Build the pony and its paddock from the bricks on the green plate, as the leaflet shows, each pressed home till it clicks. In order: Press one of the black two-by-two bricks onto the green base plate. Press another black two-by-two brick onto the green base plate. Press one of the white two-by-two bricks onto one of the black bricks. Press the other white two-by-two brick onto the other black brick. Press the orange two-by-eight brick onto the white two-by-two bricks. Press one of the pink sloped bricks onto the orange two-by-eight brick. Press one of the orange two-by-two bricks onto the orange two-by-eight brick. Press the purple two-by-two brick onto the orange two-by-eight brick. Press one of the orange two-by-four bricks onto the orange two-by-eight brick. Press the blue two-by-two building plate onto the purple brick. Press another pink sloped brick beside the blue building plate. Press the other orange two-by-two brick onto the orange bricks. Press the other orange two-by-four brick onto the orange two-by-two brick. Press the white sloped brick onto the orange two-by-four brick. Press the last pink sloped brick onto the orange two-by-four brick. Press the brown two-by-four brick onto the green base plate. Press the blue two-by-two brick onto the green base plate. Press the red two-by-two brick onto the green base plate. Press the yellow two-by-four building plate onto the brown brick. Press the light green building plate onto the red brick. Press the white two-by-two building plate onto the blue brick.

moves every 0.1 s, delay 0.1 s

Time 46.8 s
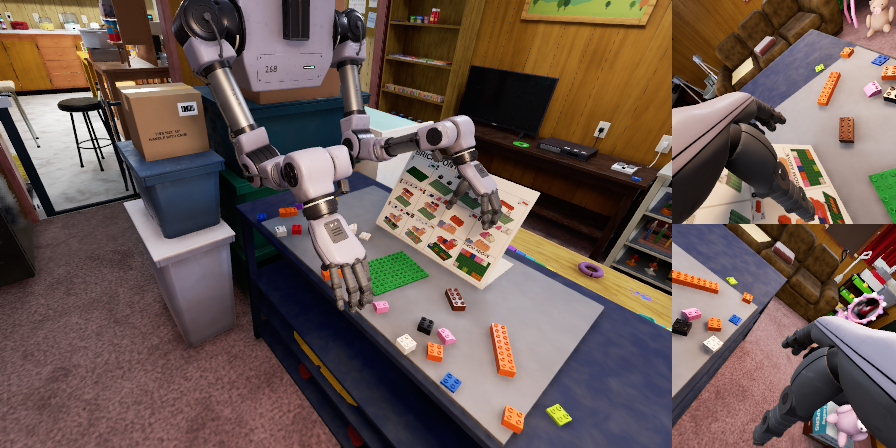C533 R509608367500600500562500422096t515488623i526605624m505606625r484606622l460602603e457587452 L594608437500600500438500578096t515512623i526395624m505394625r484394622l460398603e524588506

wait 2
Rr501490501l500498501
Rr504458494l505476507
Rr505437467l511447495
Rr503451447l512441467
Rr501479455l507464454
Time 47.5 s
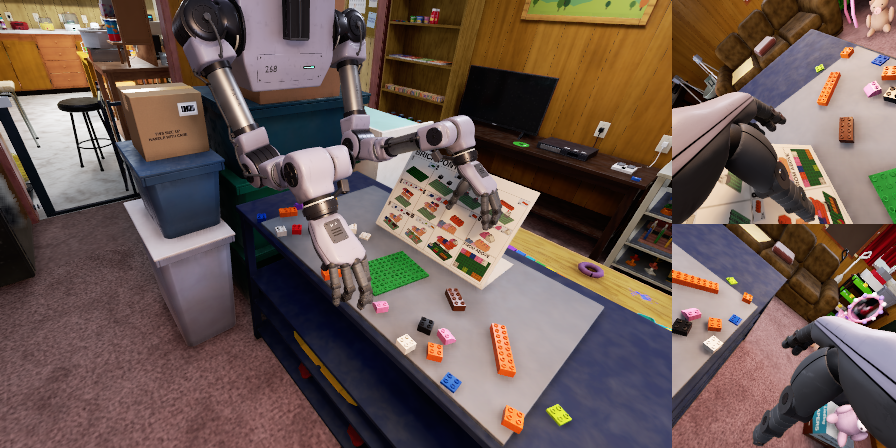C533 R509608367500600500562500422096t515488623i526605624m505606625r488560612l467573609e457587452 L594608437500600500438500578096t515512623i526395624m505394625r484394622l460398603e524588506

Rl501491467
Rr500500493l499502486
Rl500501494
Rt500504501i500497501m500496500 L499497503
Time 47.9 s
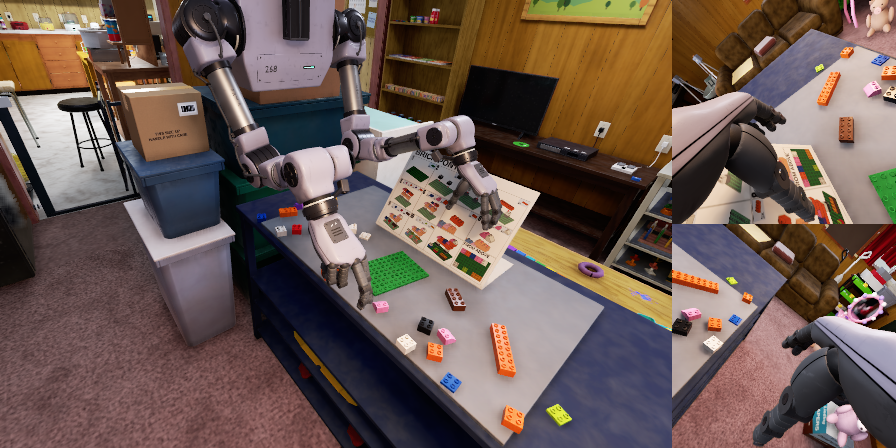C533 R509608367500600500562500422096t515488623i526605624m505606625r489540567l473538563e457587452 L594608437500600500438500578096t515512623i526395624m505394625r484394622l460398603e524588506

Rt500507501i499493501m500493500 L498492507
Rt500509501i499490501m500490500 L497484513
Rt500510500i499490500m500490500 L495475519
Rt500510500i499491500m500489500 L494467526
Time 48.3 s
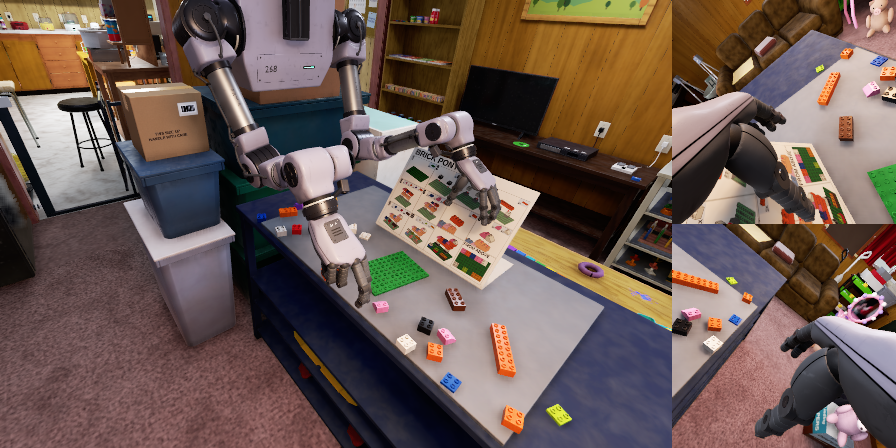C533 R509608367500600500562500422088t515495624i525598626m505599625r489540566l473538560e457587452 L593605440500600500438500578096t515512623i526395624m505394625r484394622l460398603e524589508

Rt500511500i499490500m500489500 L493462531
Rt500506500i500496500m500495500 L492459534
Rt500506500i500497500m500495500 L491457535
Rt500502500i500501500m500499500 L492461531
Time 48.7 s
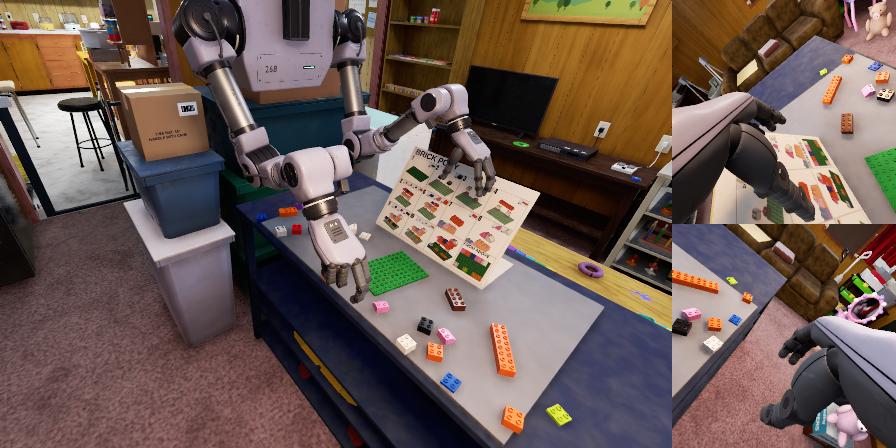C533 R509608367500600500562500422064t515507624i524586626m505587625r489540566l473538560e457587452 L590589452501600499438501578096t515512623i526395624m505394625r484394622l460398603e526590511

Rt500510500i500496500m500495500r500501498l500500498 L493468526
Rt500501500i500499500m500498500r500501500l500500499 L495476520
Rt500501500i500501500 L497483513
Rt500497500i500499500m500501500r500500501l500500501 L498490507
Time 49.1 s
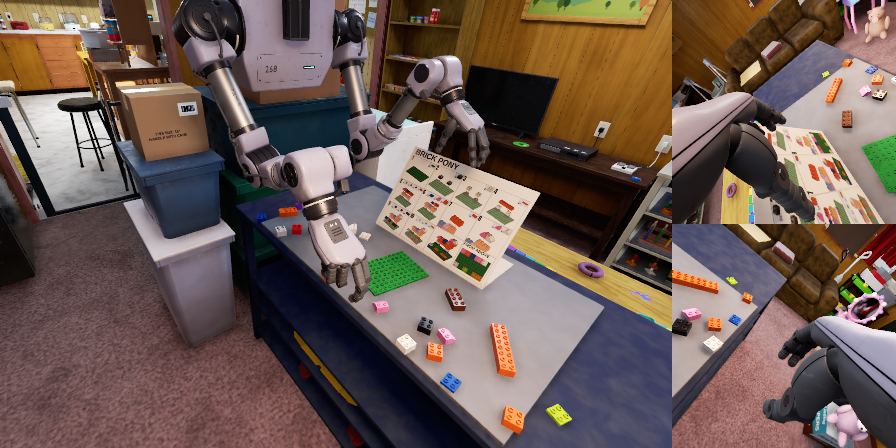C533 R509608367500600500562500422055t515514624i524584626m505583625r489540565l473538559e457587452 L587576464501600500438501578096t515512623i526395624m505394625r484394622l460398603e532589514

hold
hold
Rt500499500
hold
B501498503
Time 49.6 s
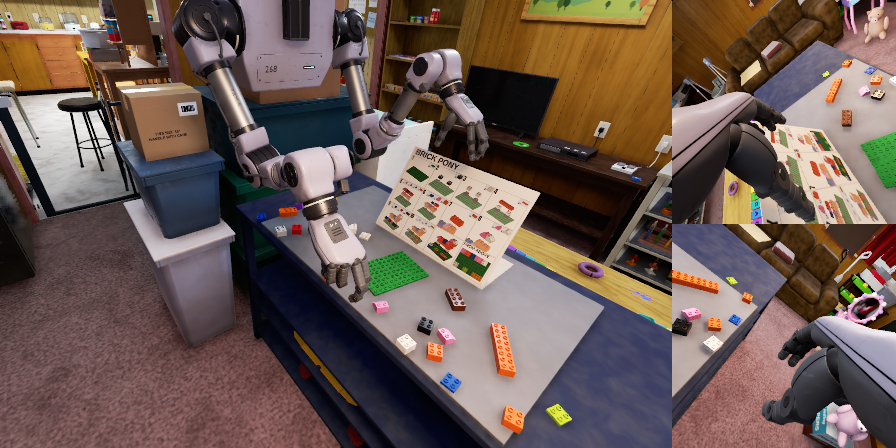C533 R509608367500600500562500422058t515511624i524583626m505583625r489540566l473538560e457587452 L586573465500600500438500578096t515512623i526395624m505394625r484394622l460398603e534589514

B503494510
B505487520
B508480531
B511474541
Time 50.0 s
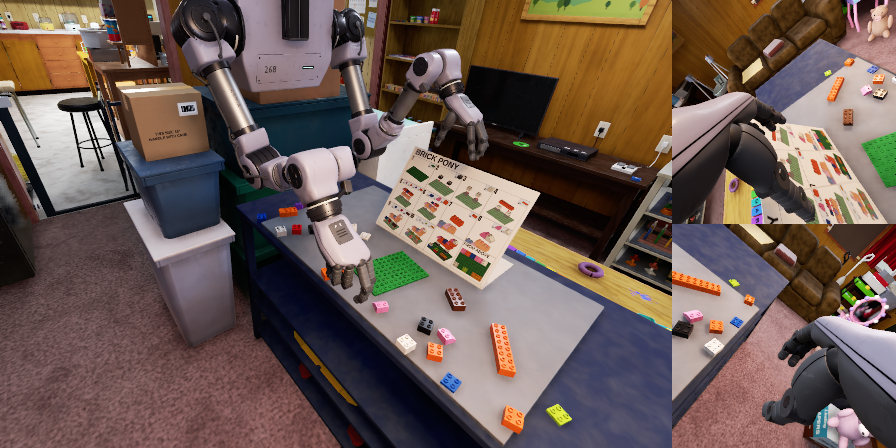C533 R512608367500600500564500423058t515511624i524583626m505583625r489540566l473538560e457587449 L586573467500600500436500577096t515512623i526395624m505394625r484394622l460398603e533588514

B514469549
B516464557
B519459565
B521455571
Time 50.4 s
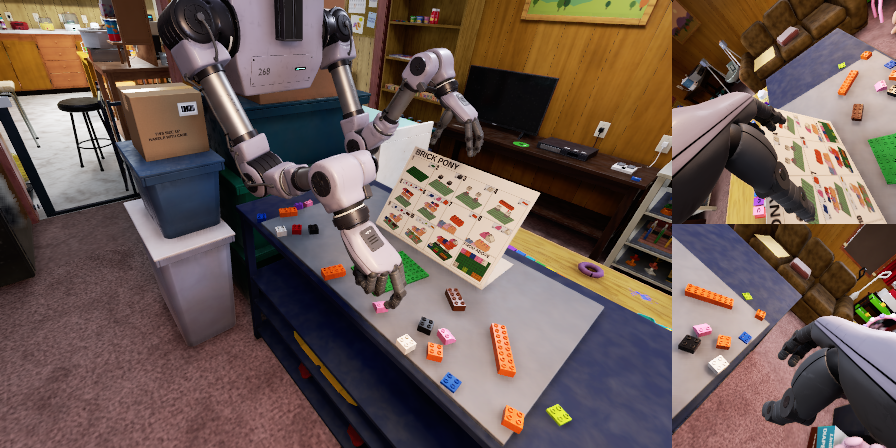C533 R526608363500600500574500433058t515511624i524583626m505583625r489540566l473538560e460587437 L585573472500600500426500567096t515512623i526395624m505394625r484394622l460398603e526589512

B522453575
B523451580
B524449582
B525448583
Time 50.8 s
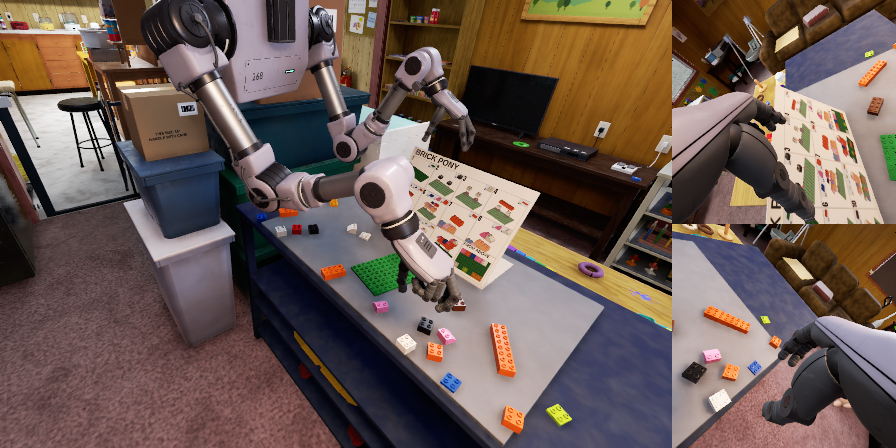C533 R548608361500600500587500451058t515511624i524583626m505583625r489540566l473538560e468587420 L583573481500600500413500549096t515512623i526395624m505394625r484394622l460398603e516589506

B525449581
B524450580
B523452579
B521455574
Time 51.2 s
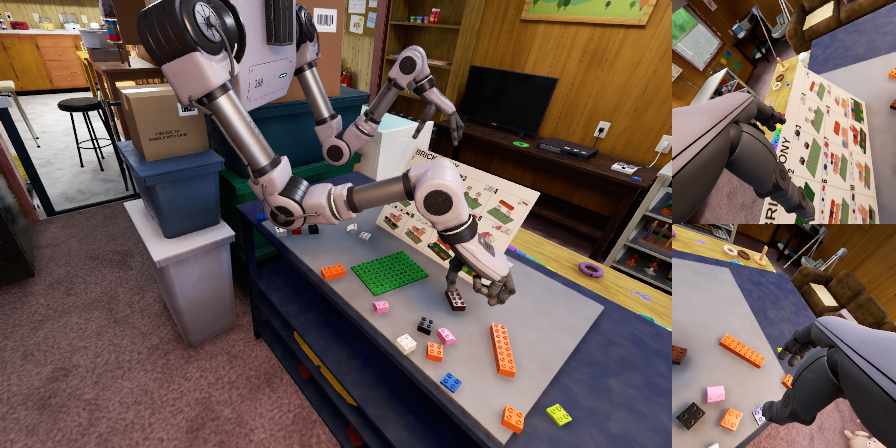C533 R573608365500600500596500473058t515511624i524583626m505583625r489540566l473538560e481587403 L578573489500600500404500527096t515512623i526395624m505394625r484394622l460398603e507589498

B520458567
B517462559
B515467553
B512473543
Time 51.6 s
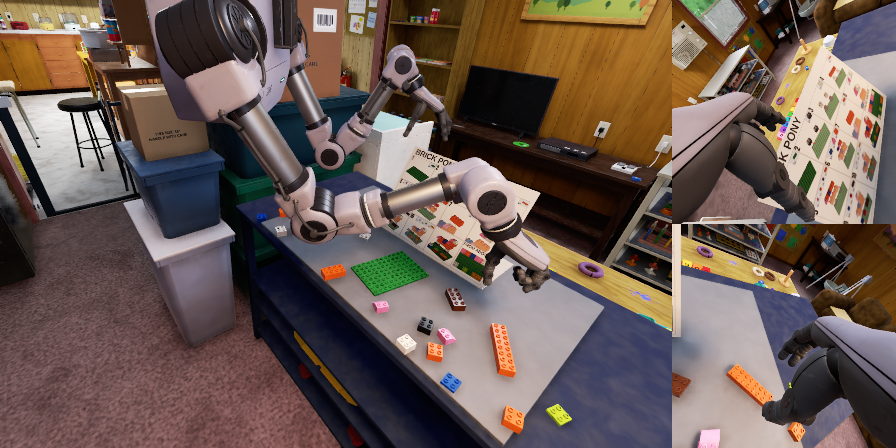C533 R593608373500600500600500493058t515511624i524583626m505583625r489540566l473538560e495587391 L572573496500600500400500507096t515512623i526395624m505394625r484394622l460398603e501589490

B509478535
B506484525
B504491515
B501498506
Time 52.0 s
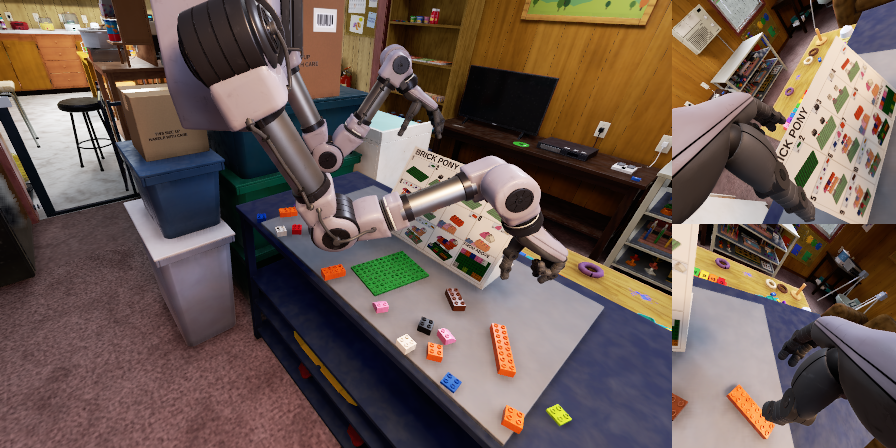C533 R602608378500600500600500504058t515511624i524583626m505583625r489540566l473538560e504587386 L568573498500600500400500496096t515512623i526395624m505394625r484394622l460398603e498589485

B495501507
B488503516
B481503528
B474504538
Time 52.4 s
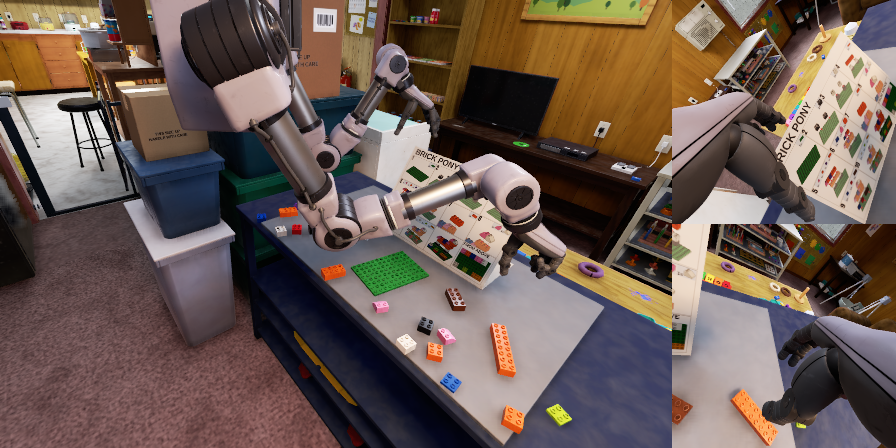C533 R602608382500600500600500507058t515511624i524583626m505583625r489540566l473538560e503587387 L565573501500600500400500493096t515512623i526395624m505394625r484394622l460398603e495588486

B469505546
L499500500 B463506555
B458506563
B453507569
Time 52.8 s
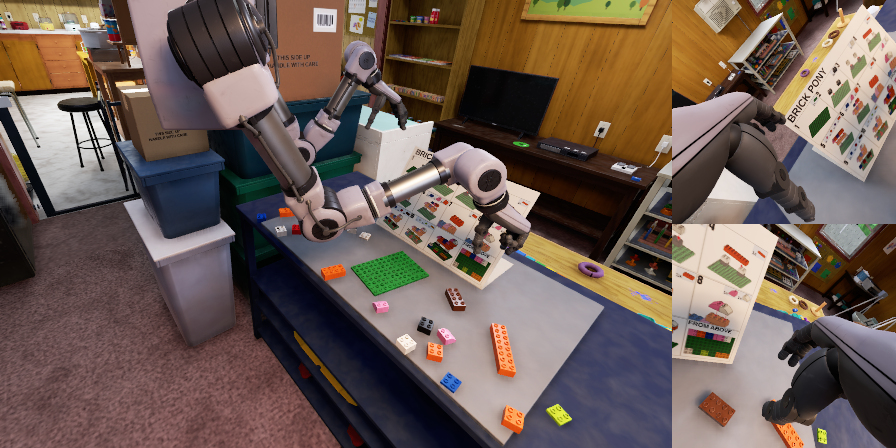C533 R594608404500600500598500520058t515511624i524583626m505583625r489540566l473538560e495587395 L541573517500600500402500480096t515512623i526395624m505394625r484394622l460398603e474588492

B450507574
B448507577
B445507581
B444507582
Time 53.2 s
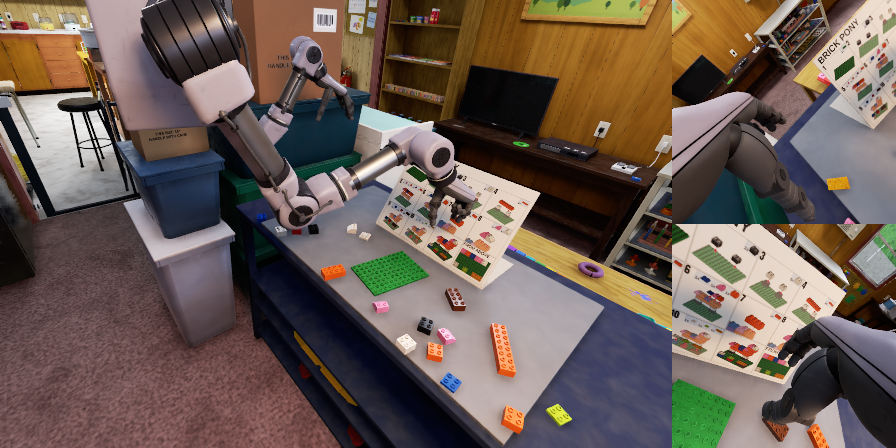C533 R574608435500600500591500541058t515511624i524583626m505583625r489540566l473538560e479587406 L498573534500600500409500459096t515512623i526395624m505394625r484394622l460398603e438588496

B443507583
B444507582
B447507578
B449507576
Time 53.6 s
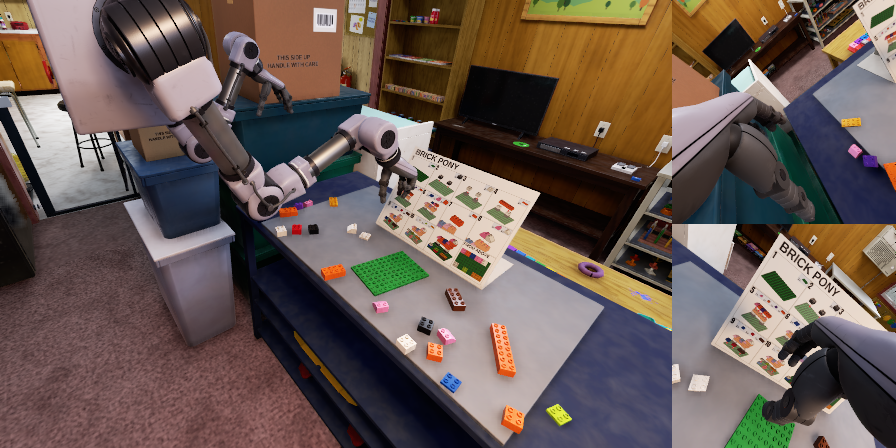C533 R543608464500600500579500561058t515511624i524583626m505584625r489540566l473538560e459587413 L446573542500600500421500439096t515512623i526395624m505394625r484394622l460398603e397589490

B454506568
B457506564
B463506555
B467505549
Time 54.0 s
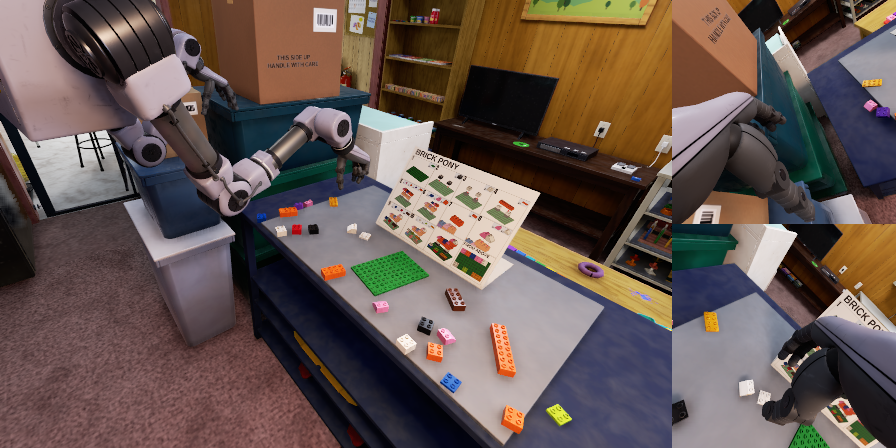C533 R513608482500600500565500576058t515511624i524583626m505584625r489540566l473538560e441587415 L402573539500600500435500424096t515512623i526395624m505394625r484394622l460398603e364589478

B474504538
B480503529
B487503520
hold
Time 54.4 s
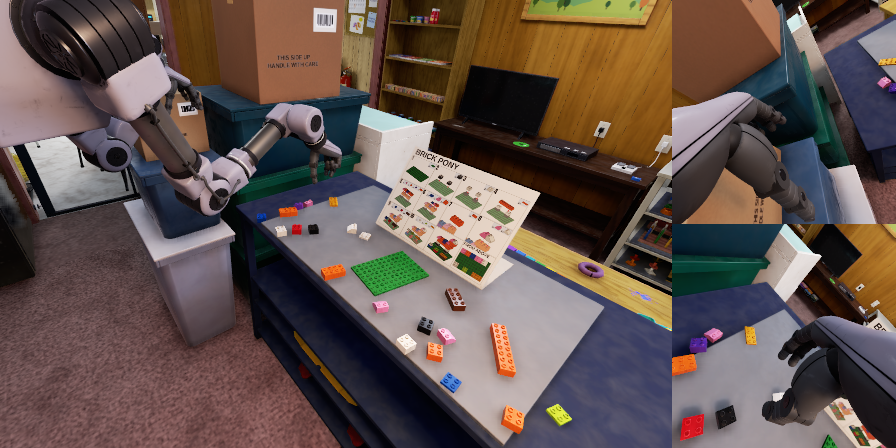C533 R494608490500600500555500584058t515511624i524583626m505584625r489540566l473538560e430587414 L377573532500600500445500416096t515512623i526395624m505394625r484394622l460398603e347589468

hold
hold
hold
hold
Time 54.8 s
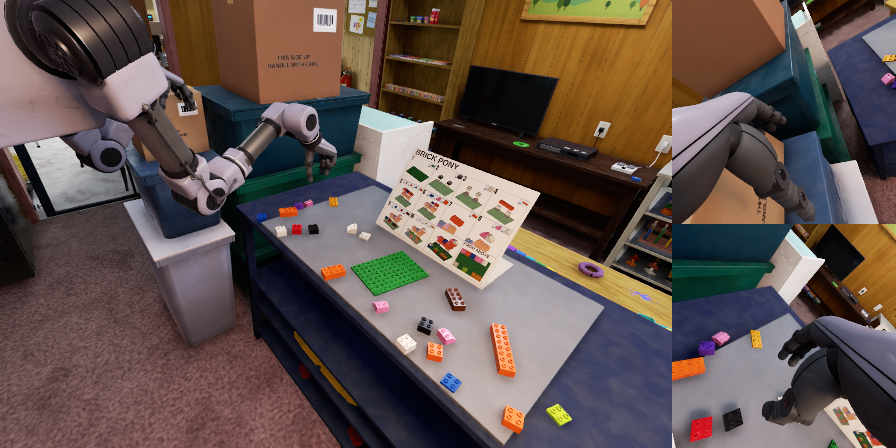C533 R492608491500600500553500584058t515511624i524583626m505584625r489540566l473538560e429587414 L374573532500600500447500416096t515512623i526395624m505394625r484394622l460398603e345588466

hold
R500503499500498500500
R499507498500495500500
R499513497500491500500
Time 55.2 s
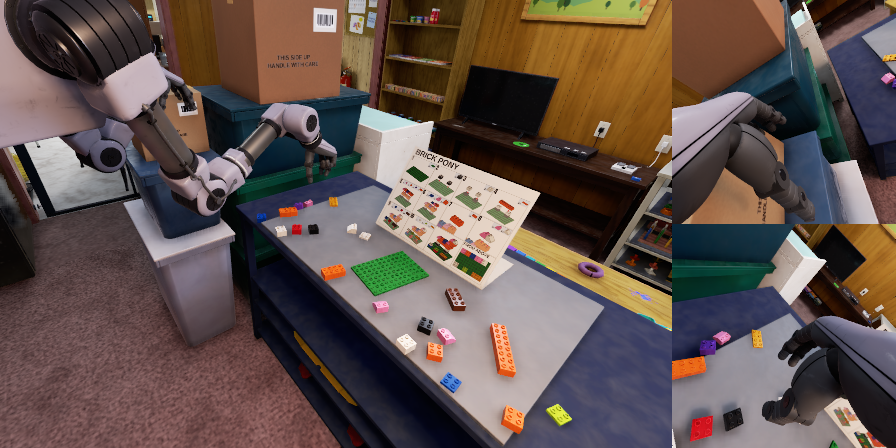C533 R492609491500600500552500586058t515511624i524583626m505584625r489540566l473538560e429587414 L374573532500600500447500416096t515512623i526395624m505394625r484394622l460398603e345588467

R499517497500489500500
R499523496500486500500
R499526495500483500500
R498527494500482500500
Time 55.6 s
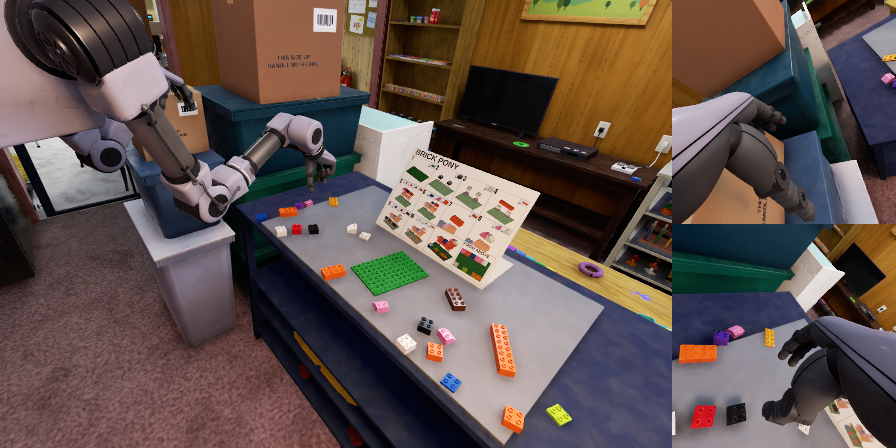C533 R491617490500600500535500594058t515511624i524583626m505584625r489540566l473538560e432589410 L373573532500600500447500415096t515512623i526395624m505394625r484394622l460398603e345588466

R499526494501482500500
R498526494501482501500
R499527494500482501500
R499526495500483500500
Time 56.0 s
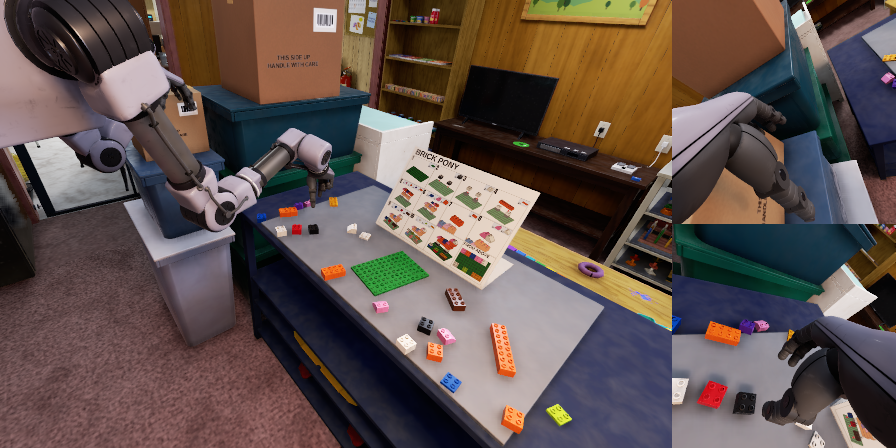C533 R490628487500600500509500600058t515511624i524583626m505584625r489540566l473538560e437590404 L373573532500600500447500415096t515512623i526395624m505394625r484394622l460398603e345588467

R499526495500483500500
R498522495500485500500
R499518496500488500500
R499513498500491500500
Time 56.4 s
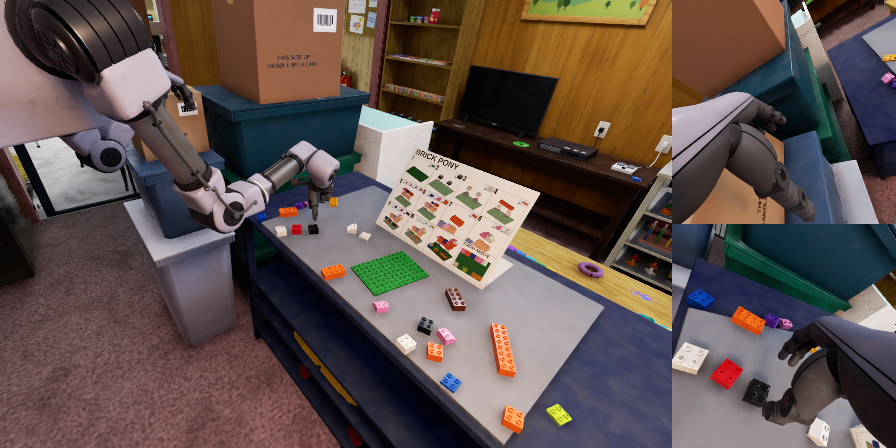C533 R490639485500600500486500599058t515511624i524583626m505584625r489540566l473538560e442590402 L374573532500600500447500415096t515512623i526395624m505394625r484394622l460398603e345588466

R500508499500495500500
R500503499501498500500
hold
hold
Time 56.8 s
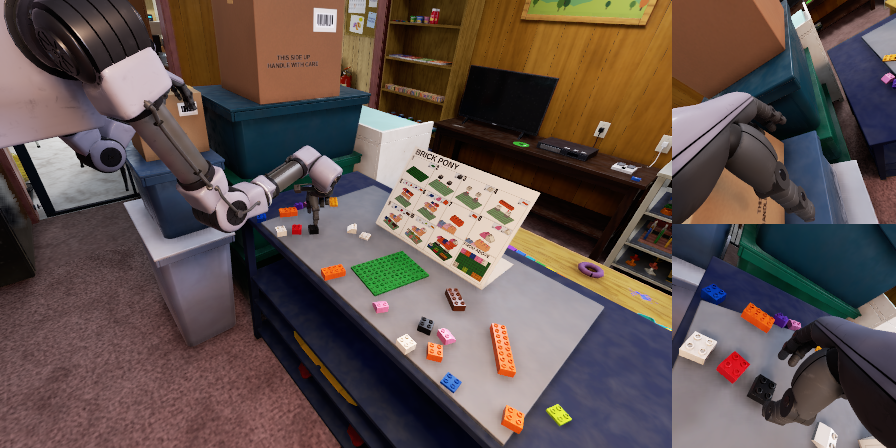C533 R490642484500600500479500598058t515511624i524583626m505584625r489540566l473538560e444589401 L373573532500600500447500415096t515512623i526395624m505394625r484394622l460398603e345588466

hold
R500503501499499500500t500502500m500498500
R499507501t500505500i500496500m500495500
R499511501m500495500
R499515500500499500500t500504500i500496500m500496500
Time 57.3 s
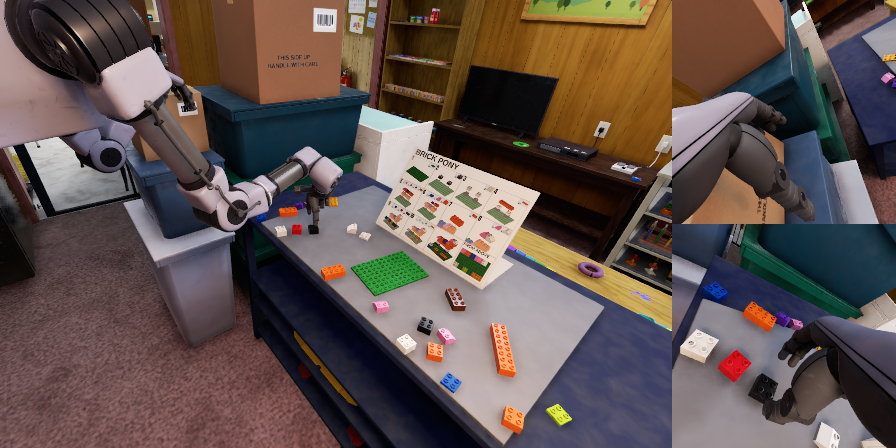C533 R490643484500600500478500598055t515512624i524582626m505581625r489540566l473538560e444589402 L374573532500600500447500415096t515512623i526395624m505394625r484394622l460398603e345588466

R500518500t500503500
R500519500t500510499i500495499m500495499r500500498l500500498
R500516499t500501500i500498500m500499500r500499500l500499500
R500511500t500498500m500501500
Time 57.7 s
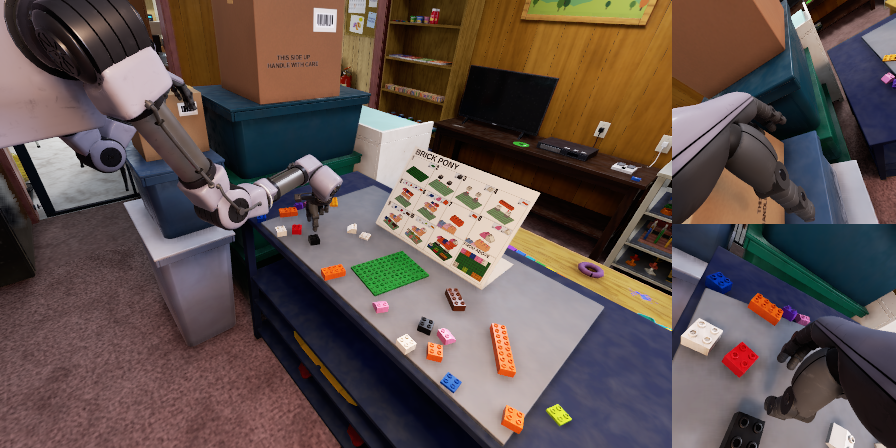C533 R489650485500600500477500597044t515519624i523578626m505577625r489540566l473538559e445589403 L373573532500600500447500415096t515512623i526395624m505394625r484394622l460398603e345588466

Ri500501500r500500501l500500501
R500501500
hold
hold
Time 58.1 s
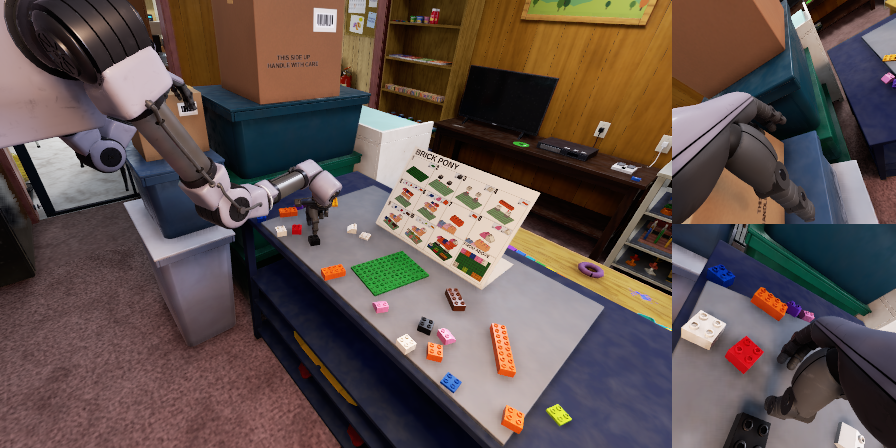C533 R489653484500600500477500597045t515517624i523577625m505577625r489540566l473537559e445588404 L373573532500600500447500415096t515512623i526395624m505394625r484394622l460398603e345588466

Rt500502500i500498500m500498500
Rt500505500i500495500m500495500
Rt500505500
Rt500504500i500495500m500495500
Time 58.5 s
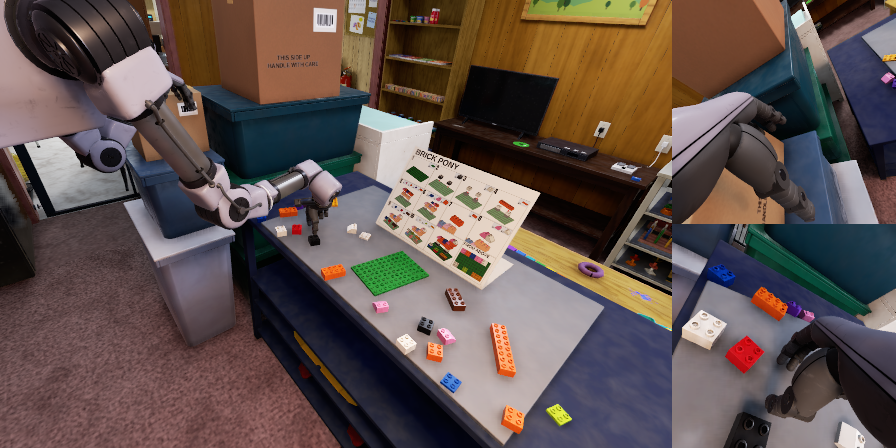C533 R489653484500600500477500597039t515520624i523574625m505574625r489540566l473537560e445588403 L373573532500600500447500415096t515512623i526395624m505394625r484394622l460398603e345588466

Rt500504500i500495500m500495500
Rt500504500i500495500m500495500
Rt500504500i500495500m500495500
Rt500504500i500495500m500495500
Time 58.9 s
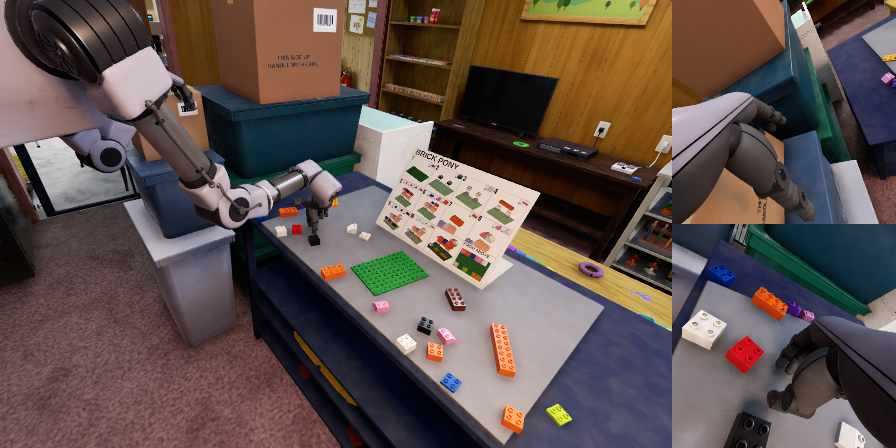C533 R489653484500600500477500597028t515524624i522568625m505568625r489540566l473537560e445588403 L373573532500600500447500415096t515512623i526395624m505394625r484394622l460398603e345588466

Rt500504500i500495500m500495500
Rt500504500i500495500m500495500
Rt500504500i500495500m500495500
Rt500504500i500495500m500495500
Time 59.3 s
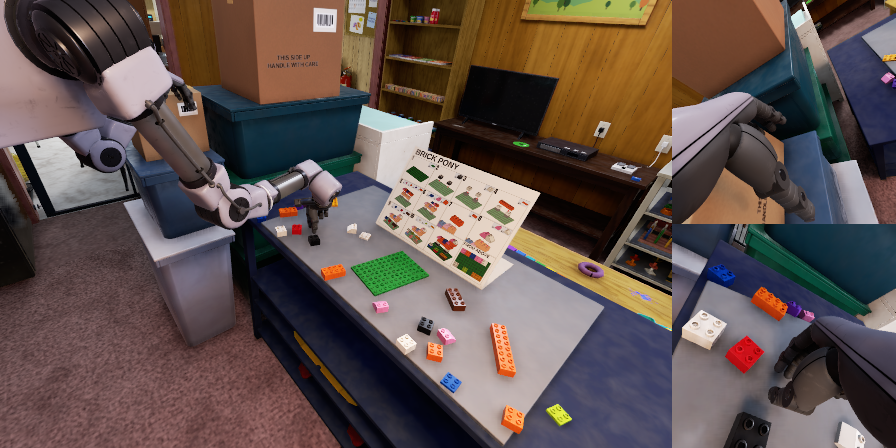C533 R489653484500600500477500597017t515529624i522561625m505562625r489540566l473537560e445588403 L373573532500600500447500415096t515512623i526395624m505394625r484394622l460398603e345588466

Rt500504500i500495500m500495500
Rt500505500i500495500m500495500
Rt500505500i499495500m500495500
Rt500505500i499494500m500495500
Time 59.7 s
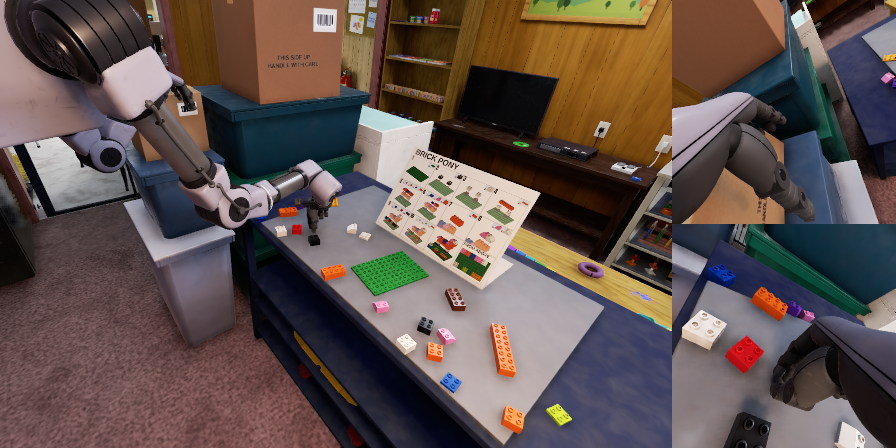C533 R489653484500600500477500597006t515534624i521555626m505555625r489540566l473537560e445588403 L373573532500600500447500415096t515512623i526395624m505394625r484394622l460398603e345588466

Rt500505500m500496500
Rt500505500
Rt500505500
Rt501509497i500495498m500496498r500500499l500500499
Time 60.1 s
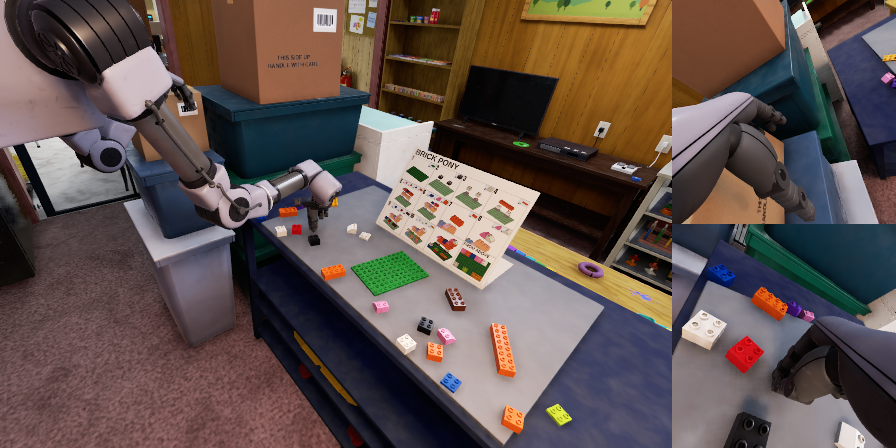C533 R489653484500600500477500597000t515540625i521551626m505551625r489540566l473537560e445588403 L373573532500600500447500415096t515512623i526395624m505394625r484394622l460398603e345588466

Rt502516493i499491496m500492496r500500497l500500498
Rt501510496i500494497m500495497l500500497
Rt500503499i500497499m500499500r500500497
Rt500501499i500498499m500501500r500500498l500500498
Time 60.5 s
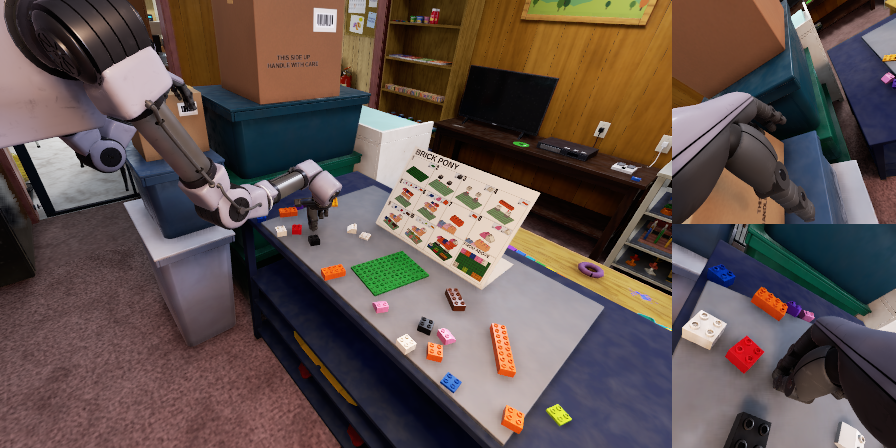C533 R489653484500600500477500597000t515542624i521552626m505549624r489540563l473538557e445588403 L373573532500600500447500415096t515512623i526395624m505394625r484394622l460398603e345588466

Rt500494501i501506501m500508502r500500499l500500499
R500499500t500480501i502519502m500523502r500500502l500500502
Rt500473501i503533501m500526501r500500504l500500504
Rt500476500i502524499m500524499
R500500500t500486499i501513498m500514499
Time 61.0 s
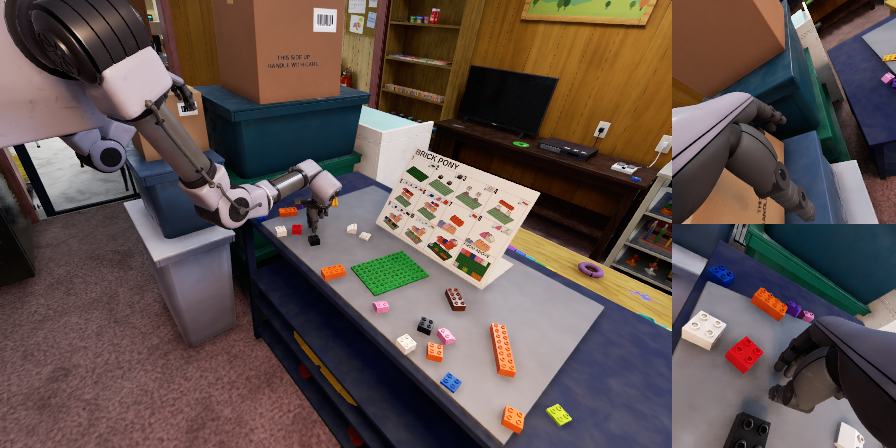C533 R489653484500600500477500597030t515524625i523571628m505569627r489540564l473537558e445588403 L373573532500600500447500415096t515512623i526395624m505394625r484394622l460398603e345588466

R500499500
R500496500
R500492500
R500489500
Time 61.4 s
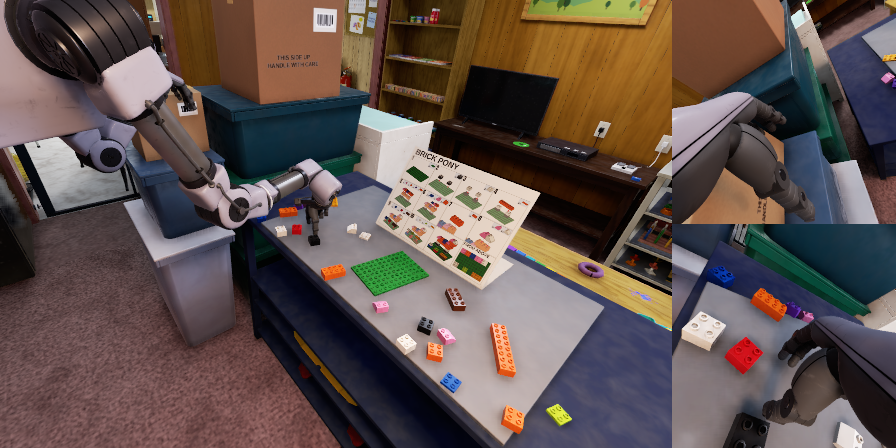C533 R489652484500600500477500597057t515511624i524583626m505583626r489540566l473538560e445588403 L373573532500600500447500415096t515512623i526395624m505394625r484394622l460398603e345588466

R500488499
R500489499
R500489500
hold
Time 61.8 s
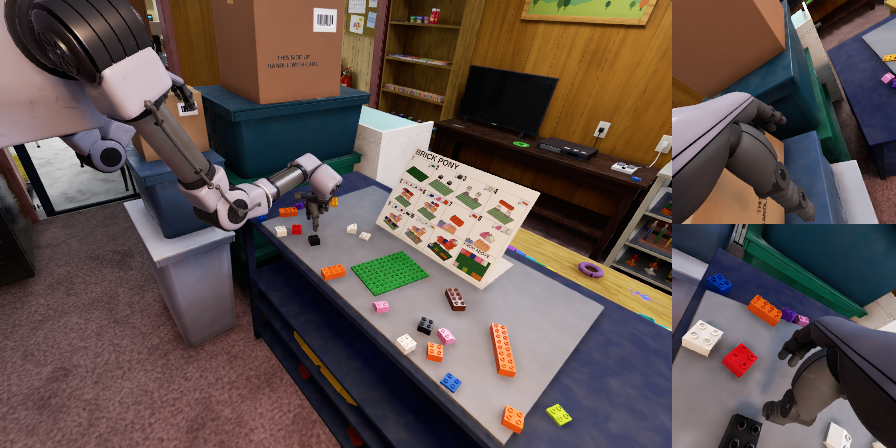C533 R489647484500600500477500597058t515511624i524583626m505583626r489540566l473538560e444589402 L373573532500600500447500415096t515512623i526395624m505394625r484394622l460398603e345588466

R500497500
hold
hold
R501500495500499500500
R501500489500498500500
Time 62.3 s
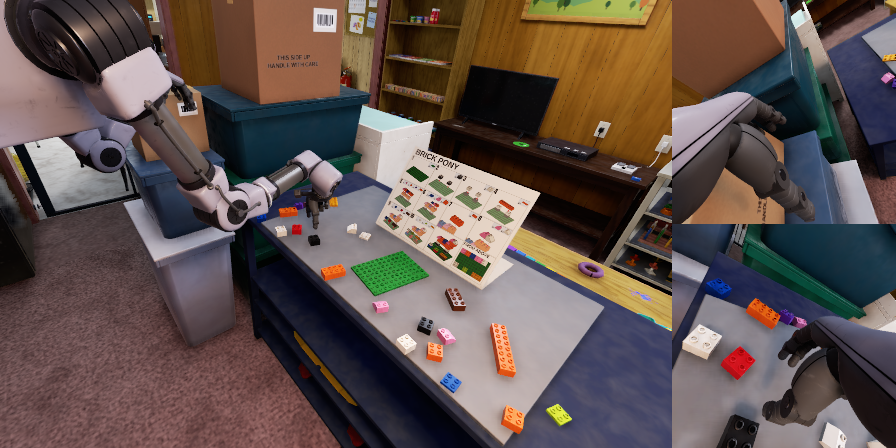C533 R489646484500600500477500597058t515511624i524583626m505583626r489540566l473538560e444589402 L373573532500600500447500415096t515512623i526395624m505394625r484394622l460398603e345588466

R501500481500496500500
R501500475500495500500
R502500472500495501500
R502500474500496501500
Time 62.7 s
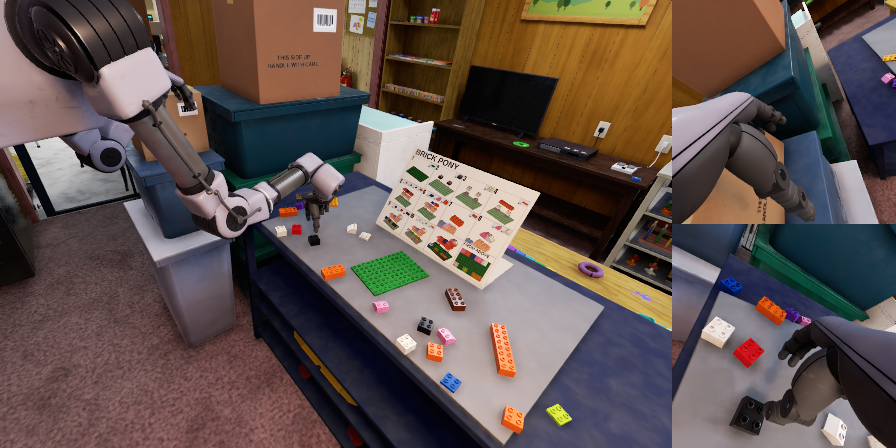C533 R490645477500600500473500596058t515511624i524583626m505583626r489540566l473538560e445591396 L373573532500600500447500415096t515512623i526395624m505394625r484394622l460398603e345588467

R502500481500497500500
R501500488500498500500
R500500494
R500500498500499500500
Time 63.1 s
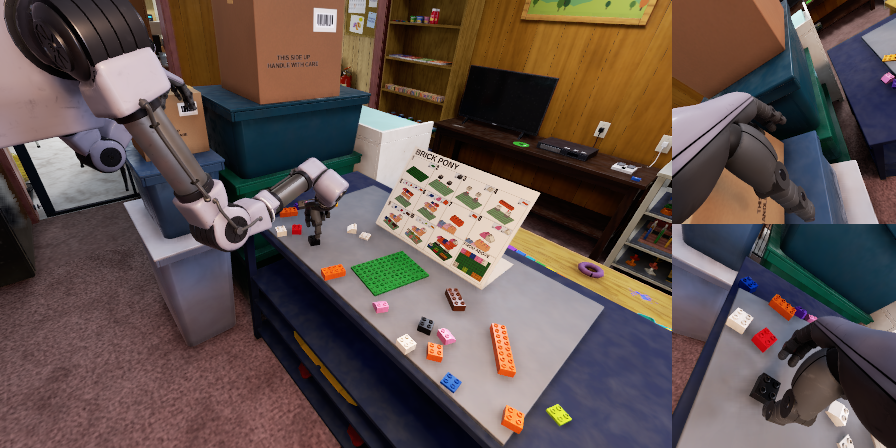C533 R491645469500600500468500595058t515510624i524583626m505583626r489540566l473538560e447592388 L373573532500600500447500415096t515512623i526395624m505394625r484394622l460398603e345588467

hold
hold
R500505501t500503500i500499500m500498500
R500511501t500507500i500495500m500495500
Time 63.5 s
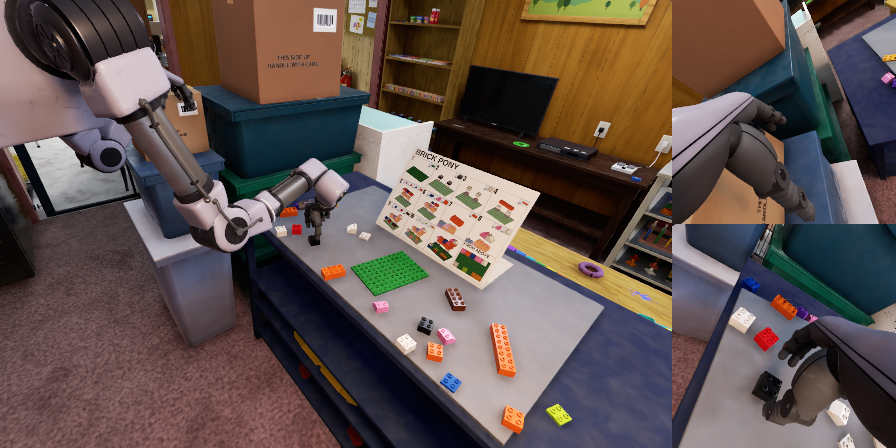C533 R491645468500600500467500594058t515510624i524583626m505583626r489540566l473538560e447592387 L373573532500600500447500415096t515512623i526395624m505394625r484394622l460398603e345588466

R500515501m500495500
R500516500t500505500i500495500m500495500
R500513500t500504500i500495500m500494500
R500509500i499494500m500494500
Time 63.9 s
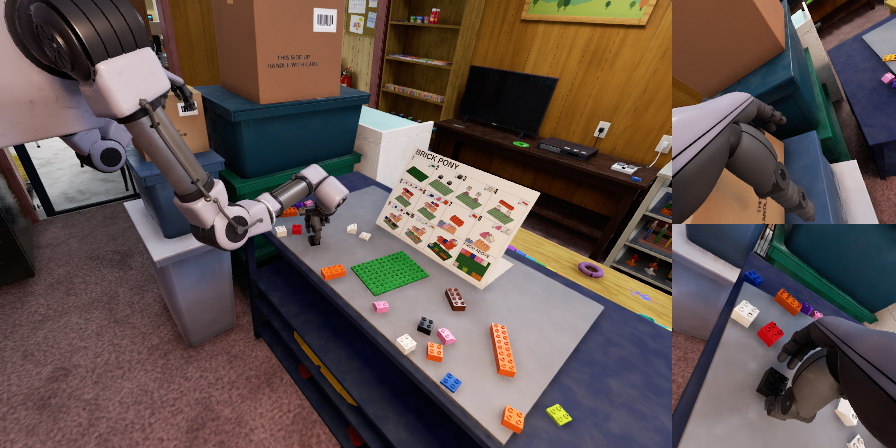C533 R491651468500600500467500594046t515517624i523578626m505577626r489540566l473538560e447592388 L373573532500600500447500415096t515512623i526395624m505394625r484394622l460398603e345588466

Rt500503500i499494500m500494500
Rt500504500i499494500m500494500
Ri499494500m500494500
Rt500504500i499494500m500494500
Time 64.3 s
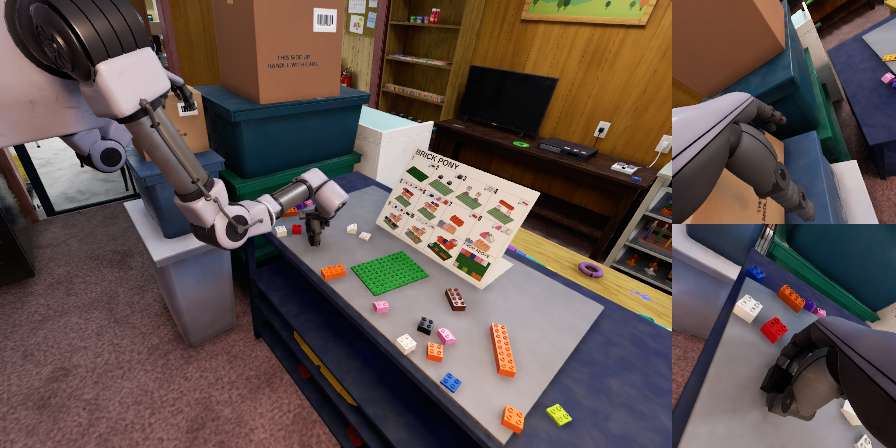C533 R491653468500600500467500594034t515521624i523571626m505570626r489540566l473538560e447592389 L373573532500600500447500415096t515512623i526395624m505394625r484394622l460398603e345588466

Rt500504500i499494500m500494500
Rt500499500i499493499m500500499
Rt501513497i499493498m500493497r500500499l500500499
Rt503528491i499488495m500488494r500500497l500500497
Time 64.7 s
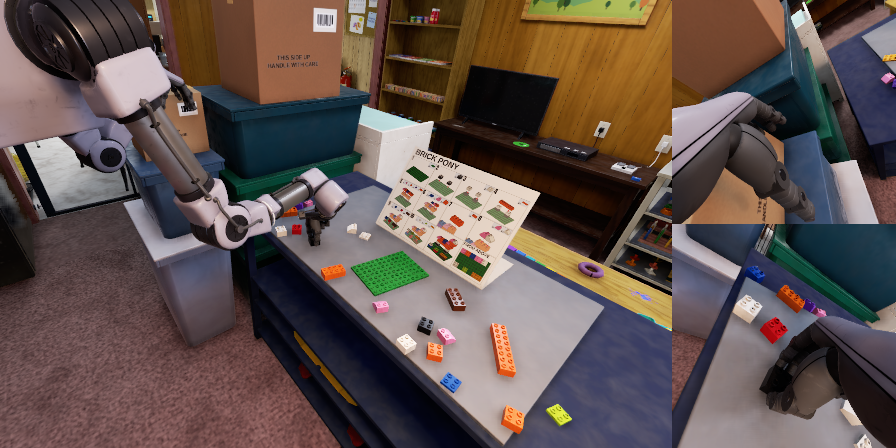C533 R491653468500600500467500594029t515521625i522565626m505565626r489540566l473538560e447592389 L373573532500600500447500415096t515512623i526395624m505394625r484394622l460398603e345588466

Rt504539485i499484493m500483492
Rt504537486i499483494r500500497l500500497
Ri499482494m500483492r500500497l500500498
Rl500500498
